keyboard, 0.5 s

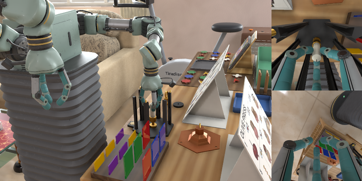R -246 314 680, 0 100 0, 38 0 93, 23, tips 0 -20 147, 17 10 146, -17 10 146. L 42 543 1069, 0 100 0, 15 0 -99, 21, tips 0 18 145, 16 -9 146, -16 -9 146. Base. Camera 1412, -2 40 92, 100 6 0

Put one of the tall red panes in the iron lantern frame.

L> d3 r74 w7 z13 thumb 0 5 1 index 5 -3 1 middle -6 -3 1
